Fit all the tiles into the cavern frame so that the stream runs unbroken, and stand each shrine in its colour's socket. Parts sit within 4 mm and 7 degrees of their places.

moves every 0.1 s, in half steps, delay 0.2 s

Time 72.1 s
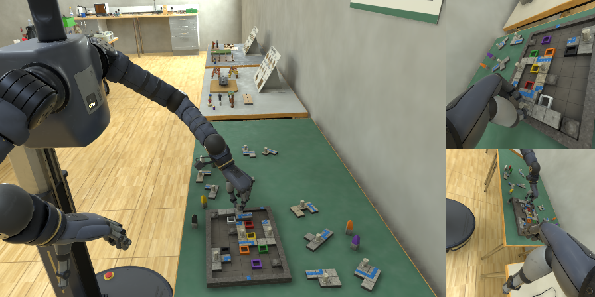C527 R435615363501600500551500586096t515488623i521606624m504606625r487607622l472604602e357597360 L509668474502600500423502564002t515465624i516441626m507455563r490458556l478458551e453604559

L504502504496500501500e504492504
L504504504
L503506503
L499510501
L497510500500502500500
L497510500
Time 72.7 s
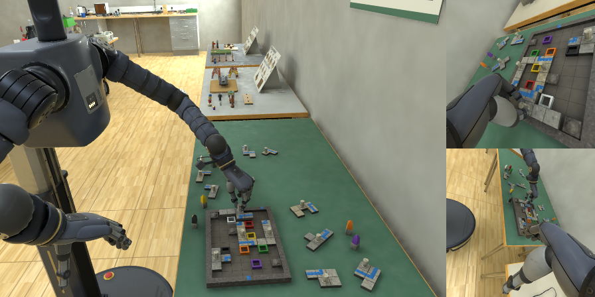C527 R435615363501600500551500586096t515488623i521606624m504606625r487607622l472604602e357597360 L510669475502600498423503564002t515465624i516441626m507455563r490458556l478458551e453603560

L497510500
L497508500
hold
hold
Lt502487496i502514495
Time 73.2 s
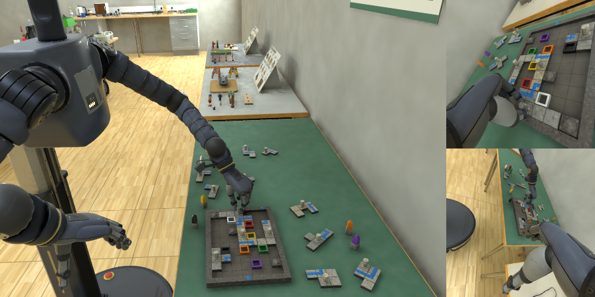C527 R435615363501600500551500586096t515488623i521606624m504606625r487607622l472604602e357597360 L509672474501600498424503565001t515465624i516441626m507455563r490458556l478458551e452604559

Lt501496499i501505499
Lt500501500i500499500
Lt500502500i500498500
Lt500503500i499497500
Lt500503500i499496500
Lt500503500
Lm500499503r500502503l501502502
Lm500500505r500502506l501502505
Li500500499m500503506r500502506l500501504
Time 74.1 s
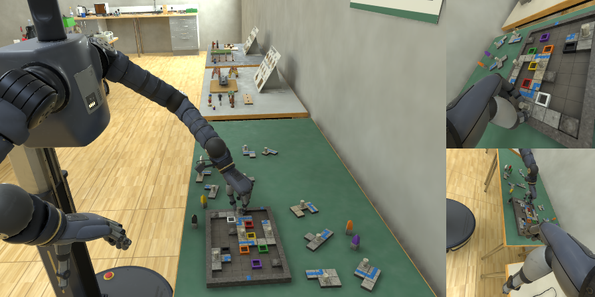C527 R435615363501600500551500586096t515488623i521606624m504606625r487607622l472604602e357597360 L509672474502600498424503565010t515470624i515436626m507455564r490458556l478459551e452604559

L500498500m500501506r500500503l500501503
L500486500m500499504r500500502l500500502
L499472501m499499504r500500502
L496456507500498500500l500500502
L490450515499490501500r500500502
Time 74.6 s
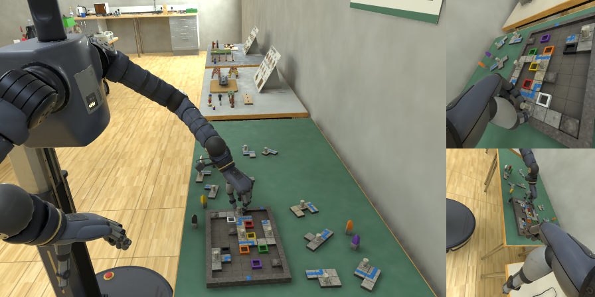C527 R435615363501600500551500586096t515488623i521606624m504606625r487607622l472604602e357597360 L509669474502600498424503565010t515470624i515436625m507456572r490460563l478461557e453603560

L479464538499476501500i500501500m500500502r500500502l500500502
L463488565501462501500r500500502
L451498590501448501500m500500501l501500501e443520559
L444500603501438501500e435518562
L440500610501434501500e430516558
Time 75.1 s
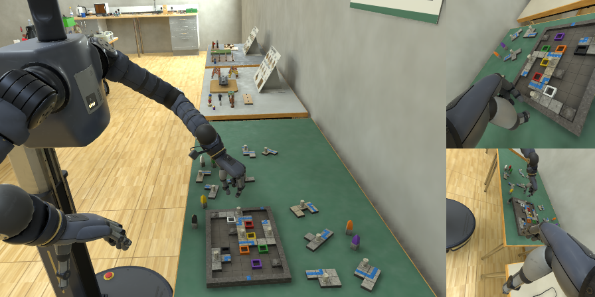C527 R435615363501600500551500586096t515488623i521606624m504606625r487607622l472604602e357597360 L503661485501600498411502546009t515470624i515436625m506456574r490460566l478461559e448604569

L438502611501432501500e432510553
L438502611501432501500e435504548
L440502610501432501500e439500543
L440502610503432503500e442496541
L441506609503434503500e445490538
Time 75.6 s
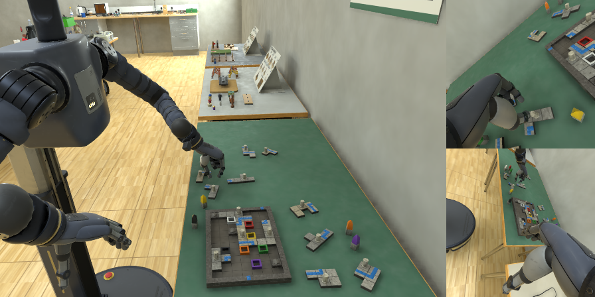C527 R435615363501600500551500586096t515488623i521606624m504606625r487607622l472604602e357597360 L485661518502600499402501479009t515470624i515436625m506456574r490460566l479461559e425607587

L448518596501442501500
L457532576500454503500
L474536548500470503500
L489532523501486501500
L497520508
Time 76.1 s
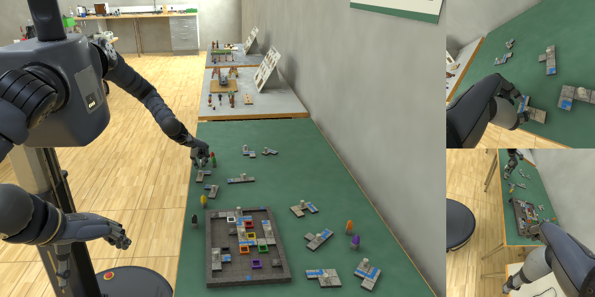C527 R435614363501600500551500586096t515488623i521606624m504606625r487607622l472604602e357597360 L472666540500600499422500437009t515470624i515436625m506456574r490460566l479461559e414605594

hold
hold
L497500500
L497504500
L499522499
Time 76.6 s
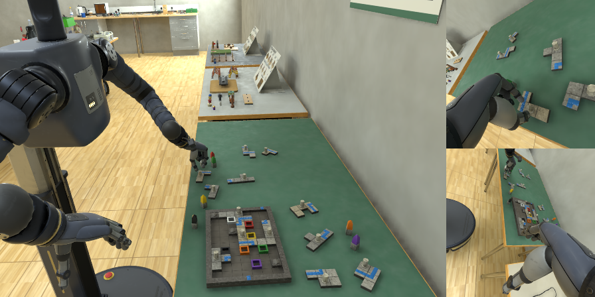C527 R435615363501600500551500586096t515488623i521606624m504606625r487607622l472604602e357597360 L472669542500600500424500435009t515470624i515436625m506456574r490460566l479461559e412605594

L499536499500498500500
L497528500
L499510501
hold
hold
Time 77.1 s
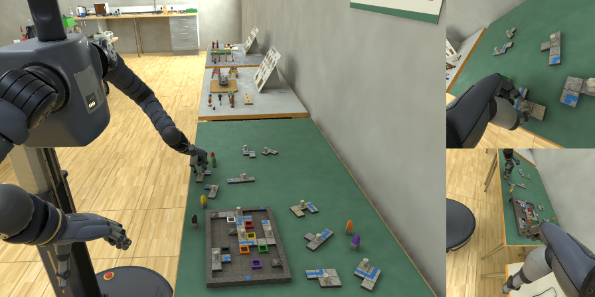C527 R435615363501600500551500586096t515488623i521606624m504606625r487607622l472604602e357597360 L471675542500600500425500434009t515470624i515436625m506456574r490460566l479461559e411607592

Lt500495500i500504500
L500502500
Lt500495500i500504500
L500502500t500495500i500504500
Lt500497499i500503499
Lt501490497i502509497m500500497r500500498l500500498
Lt502484494i503515494r500500497
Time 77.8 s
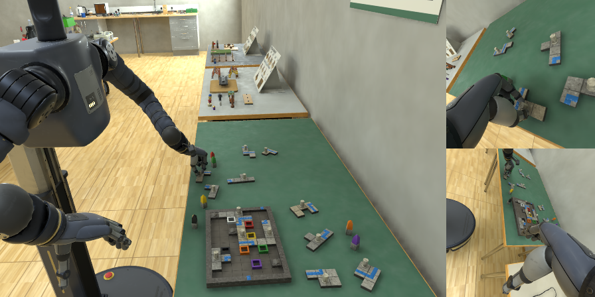C527 R435615363501600500551500586096t515488623i521606624m504606625r487607622l472604602e357597360 L471675542500600500425500434003t515466625i515440626m506456574r490460566l479461559e411607592

Lt502484494i503516494m500500497l501500497
L501498499t501483494i502516494m500500497r500500497
L506486494500504500500t502484494m500500497r500500497l501499498
L511470486500510500500m500500497l500500498
L527446465500522500500m500500497r500500497l500500498e533490499
L544428442500534500500e550490490
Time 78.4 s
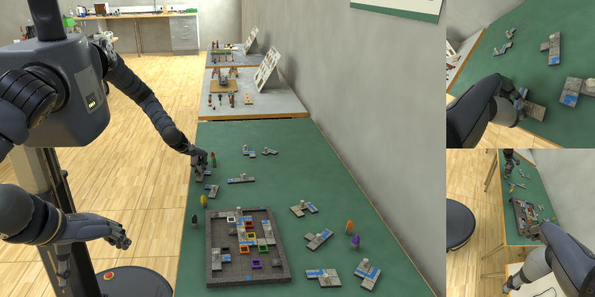C527 R435615363501600500551500586096t515488623i521606624m504606625r487607622l472604602e357597360 L472674541500600500424500435001t515465624i516441625m506456570r490460562l479460556e411607592

L560428421500548500500m500500497r500499497l500499498e562492478
L570440406500556500500
L576464400501560499500i503516494m500500497l500499498
L577486399501562499500m500500497r499499498
L577496399500562500500
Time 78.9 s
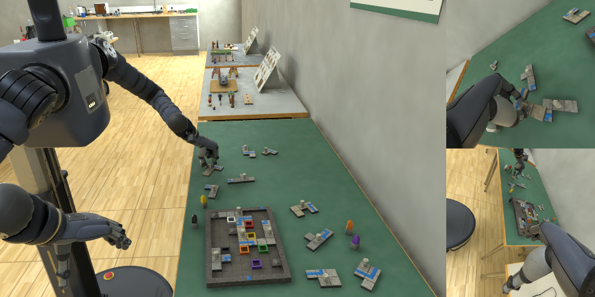C527 R435614363501600500551500586096t515488623i521606624m504606625r487607622l472604602e357597360 L487656521500600500404500472001t515464624i516441625m506456566r490459558l479460553e429606586

L577500399499560499500e570488448
L577500399499560499500m500499499r500498499l500499499e570480445
L576500400499562499500
L571502404499558499500
L566510413499552499500
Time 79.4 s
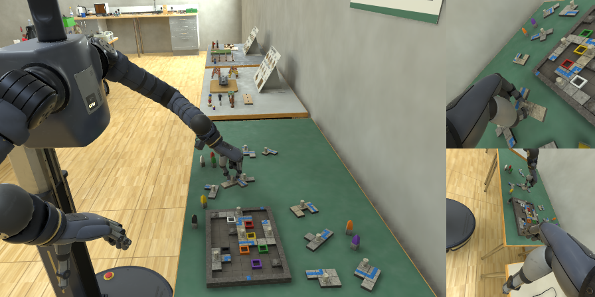C527 R435614363501600500551500586096t515488623i521606624m504606625r487607622l472604602e357597360 L507656496501600502403500524001t515464624i516441625m506455563r490458556l478459551e445604573

L551530432496540499500
L534552458496526499500
L516552482499514499500
L504540496
L499528501
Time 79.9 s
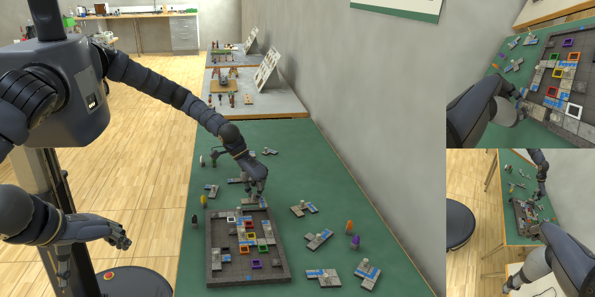C527 R436615363501600500551500586096t515488623i521606624m504606625r487607622l472604602e357597360 L522661475502600500422501563001t515464624i516441625m506455562r490457556l478458551e457600556

L499516501
L500506500
hold
hold
hold
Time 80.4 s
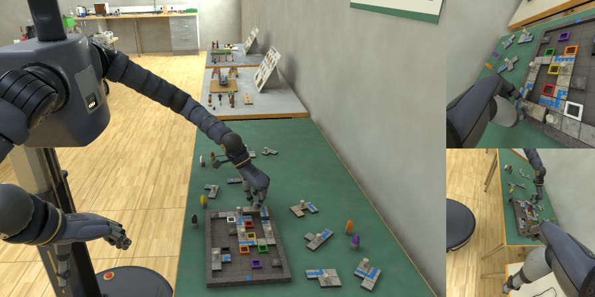C527 R435615363501600500551500586096t515488623i521606624m504606625r487607622l472604602e357597360 L523668475502600500423502564001t515464624i516441625m506455562r490457556l478458551e457602553

L500502503
L500506503497500500500
L499508504
L500508503499500499500
L500508500
L500510500
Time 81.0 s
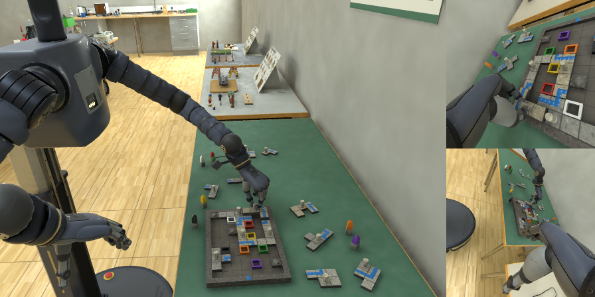C527 R435615363501600500551500586096t515488623i521606624m504606625r487607622l472604602e357597360 L523670475503600499423503564001t515464624i516441625m506455562r490457556l478458551e456603553

L500510500500498500500
L500510500
L501508501
hold
hold
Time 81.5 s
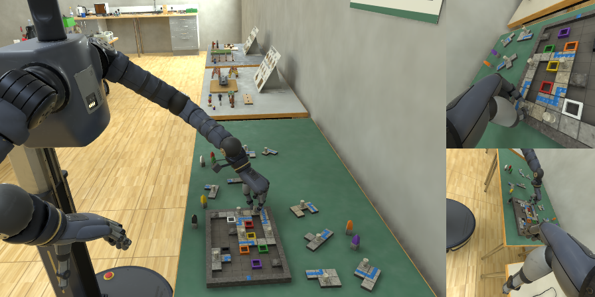C527 R435615363501600500551500586096t515488623i521606624m504606625r487607622l472604602e357597360 L523672475503600499423503563001t515464624i516441625m506455562r490457556l478458551e455604552

Lt502488496i501512496
Lt501496499i501504499
Lt500501500i500499500
Lt500502500i500498500
Lt500503500i500498500
hold
Li500499500
hold
L500496500t500501500m500501505r500502504l500502504
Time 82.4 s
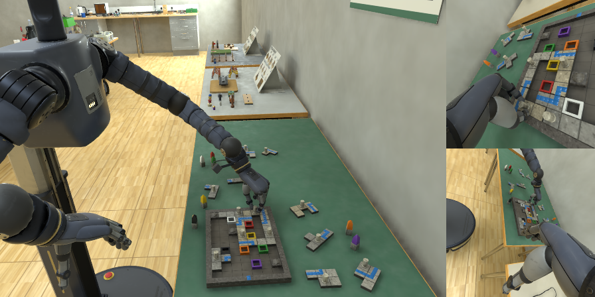C527 R435615363501600500551500586096t515488623i521606624m504606625r487607622l472604602e357597360 L523672475503600499423503563007t515468624i516437625m506455562r490457556l478458551e455604552

L500486500t500502500i499499500m500501504r500501504l500501503
L499470501m500501507r500502507l501502506e510484513
L496456504500496500500m500500503
L489450511501490501500m500502505r500500504l500500503
L472466528501474501500m500501504r500500502l500500502
L456486544500456503500r500500502l500500502
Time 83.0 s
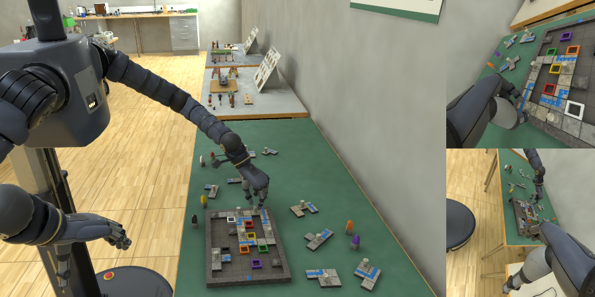C527 R435615363501600500551500586096t515488623i521606624m504606625r487607622l472604602e357597360 L523666476503600499422503563008t515470624i515436625m506456569r490459562l479461556e456601555

L440500562500440503500m500500502
L433500572501432501500m500499502r500500502
L429500576501426501500
L427502577501424501500e446532525
L426502576500426503500e449528519
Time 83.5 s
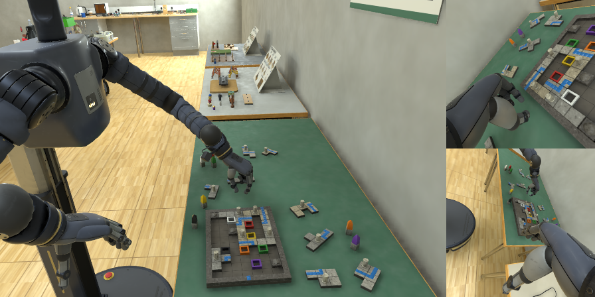C527 R435614363501600500551500586096t515488623i521606624m504606625r487607622l472604602e357597360 L508661491502600500401502517008t515470624i515436625m507457573r490459566l478461559e442610567

L429504573500428503500e450528512
L437518565501436501500e455526505
L450532552501450501500
L467538532500468503500
L483534517500484503500
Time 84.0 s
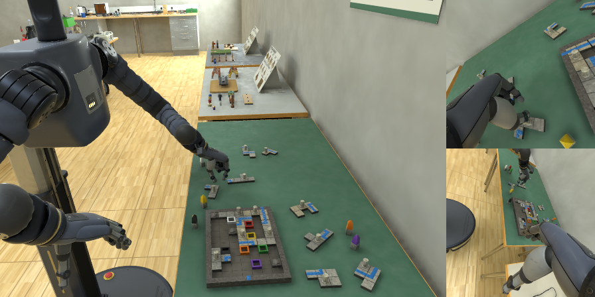C527 R435614363501600500551500586096t515488623i521606624m504606625r487607622l472604602e357597360 L491663509501600499409501458008t515470624i515436625m507457574r490459566l478461559e431616571

L494520506501494501500
hold
hold
hold
L500522500
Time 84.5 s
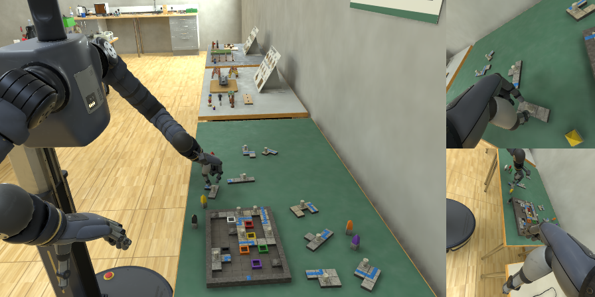C527 R435615363501600500551500586096t515488623i521606624m504606625r487607622l472604602e357597360 L486669513500600500417500444008t515470624i515436625m507457574r490459566l478461559e426619570

L500540500
L499530499
hold
hold
L499500501
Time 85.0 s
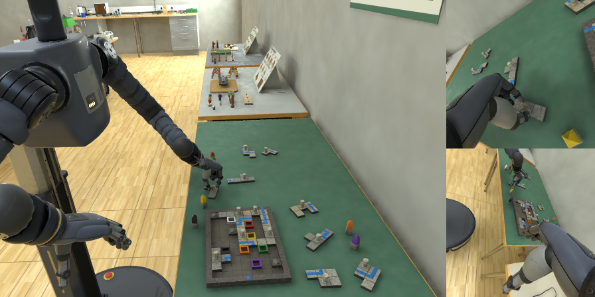C527 R435615363501600500551500586096t515488623i521606624m504606625r487607622l472604602e357597360 L486675513500600500417500444008t515470624i515436625m507457574r490459566l478461559e425620569

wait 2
Lt500496500i500505500
L500502500
Li500505500
L500502500t500497500i500504500
Lt501496499i501506498r500500499
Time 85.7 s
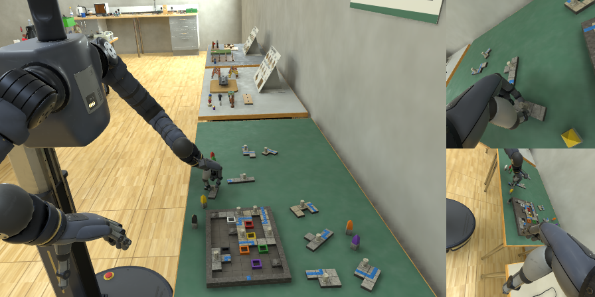C527 R435615363501600500551500586096t515488623i521606624m504606625r487607622l472604602e357597360 L486675513500600500417500444004t515467624i515440626m507457574r490459566l478461559e425620569

Lt501489497i502512496m500500497r500500497l501500498
Lt502484494i503517493
Lm500500497r500500497l501500497
L500498500t502483495i503517494m500500497r500500497
L500488497500504500500t501484495m500500497l500500498
L500472492500510500500i503516494m500500497r500500497l500500498
L502448482500524500500e520482514
L502432467500538500500m500500497r500500497l500499498e530474519
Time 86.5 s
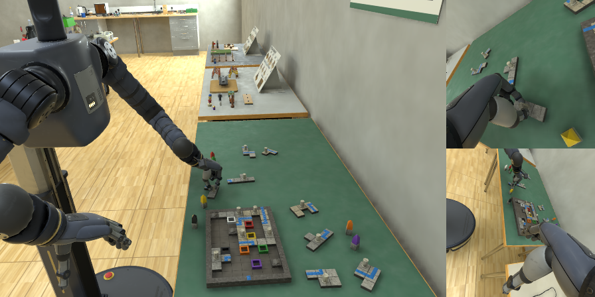C527 R435615363501600500551500586096t515488623i521606624m504606625r487607622l472604602e357597360 L486674513500600500417500445001t515466624i516442626m507456569r490459562l479461556e425620570

L503432455500554500500e532470519
L503446446500566500500t502484494m500500497r500499497l500499498e532468519
L502470442500570500500
L502490442500572500500m500499497l500499498
L503498441500572500500
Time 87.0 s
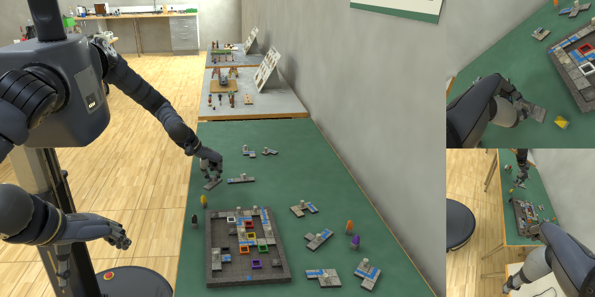C527 R435615363501600500552500586096t515488623i521606624m504606625r487607622l472604602e357597360 L487658501500600500401500490001t515466624i517442626m507456565r490459558l479459552e434612575

L503500441500572500500t503484494r499499499
L503500441497572500500e538466499
L503500441497570500500e545462495
L505500442497570500500
L503500441499572501500
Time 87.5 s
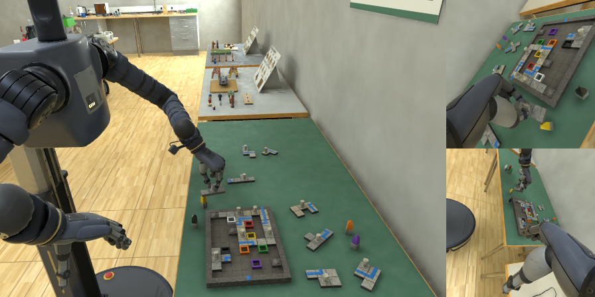C527 R435614363501600500551500586096t515488623i521606624m504606625r487607622l472604602e357597360 L488657485501600501417500555002t515466624i517442626m507455563r490458556l478458551e443604575

L503500441499572501500
L503500441497572500500
L503500441497572500500
L505500439500572500500
L506498441500570500500
